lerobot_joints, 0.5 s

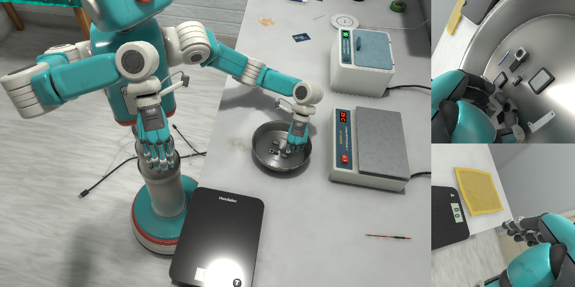R joints 124 12 -81 87 -99 97 -106, 366 27 1103, 0 0 -100, 100 0 0, 63, tips 10 -8 81, 14 69 82, 3 70 83, -8 70 80, -19 69 68. L joints -8 45 40 95 77 -87 -53, 265 363 837, 0 0 -100, -84 55 -1, 4, tips 11 -21 72, 12 -40 72, 4 -29 49, -7 -27 43, -14 -25 39. Torso joints 319. Camera 726 22 1595, -57 16 -81, 27 96 0
{"right_j1.pos": 124.3, "right_j2.pos": 11.6, "right_j3.pos": -80.6, "right_j4.pos": 87.0, "right_j5.pos": -98.8, "right_j6.pos": 97.2, "right_j7.pos": -105.8, "right_grip.pos": 100, "right_thumb_x.pos": 9.8, "right_thumb_y.pos": -7.6, "right_thumb_z.pos": 81.3, "right_index_x.pos": 13.9, "right_index_y.pos": 69.4, "right_index_z.pos": 82.1, "right_middle_x.pos": 2.6, "right_middle_y.pos": 69.8, "right_middle_z.pos": 82.7, "right_ring_x.pos": -8.3, "right_ring_y.pos": 70.1, "right_ring_z.pos": 80.3, "right_little_x.pos": -18.6, "right_little_y.pos": 68.6, "right_little_z.pos": 67.6, "left_j1.pos": -7.5, "left_j2.pos": 45.1, "left_j3.pos": 40.1, "left_j4.pos": 95.1, "left_j5.pos": 76.5, "left_j6.pos": -87.2, "left_j7.pos": -53.0, "left_grip.pos": 6, "left_thumb_x.pos": 10.7, "left_thumb_y.pos": -21.0, "left_thumb_z.pos": 71.8, "left_index_x.pos": 11.7, "left_index_y.pos": -39.9, "left_index_z.pos": 72.3, "left_middle_x.pos": 4.2, "left_middle_y.pos": -28.9, "left_middle_z.pos": 48.7, "left_ring_x.pos": -6.8, "left_ring_y.pos": -26.6, "left_ring_z.pos": 43.3, "left_little_x.pos": -14.2, "left_little_y.pos": -25.4, "left_little_z.pos": 39.4, "t1.pos": 319.4}

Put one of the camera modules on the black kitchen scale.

{"right_j1.pos": 124.3, "right_j2.pos": 11.8, "right_j3.pos": -80.6, "right_j4.pos": 87.2, "right_j5.pos": -98.8, "right_j6.pos": 97.2, "right_j7.pos": -105.8, "right_grip.pos": 100, "right_thumb_x.pos": 9.8, "right_thumb_y.pos": -7.6, "right_thumb_z.pos": 81.3, "right_index_x.pos": 13.9, "right_index_y.pos": 69.4, "right_index_z.pos": 82.1, "right_middle_x.pos": 2.6, "right_middle_y.pos": 69.8, "right_middle_z.pos": 82.7, "right_ring_x.pos": -8.3, "right_ring_y.pos": 70.0, "right_ring_z.pos": 80.3, "right_little_x.pos": -18.6, "right_little_y.pos": 68.6, "right_little_z.pos": 67.6, "left_j1.pos": -7.7, "left_j2.pos": 46.3, "left_j3.pos": 41.5, "left_j4.pos": 97.3, "left_j5.pos": 77.4, "left_j6.pos": -89.1, "left_j7.pos": -50.5, "left_grip.pos": 1, "left_thumb_x.pos": 11.8, "left_thumb_y.pos": -25.1, "left_thumb_z.pos": 70.5, "left_index_x.pos": 11.9, "left_index_y.pos": -35.9, "left_index_z.pos": 71.1, "left_middle_x.pos": 4.2, "left_middle_y.pos": -29.0, "left_middle_z.pos": 44.6, "left_ring_x.pos": -6.8, "left_ring_y.pos": -26.5, "left_ring_z.pos": 40.0, "left_little_x.pos": -13.2, "left_little_y.pos": -25.4, "left_little_z.pos": 36.9, "t1.pos": 319.4}
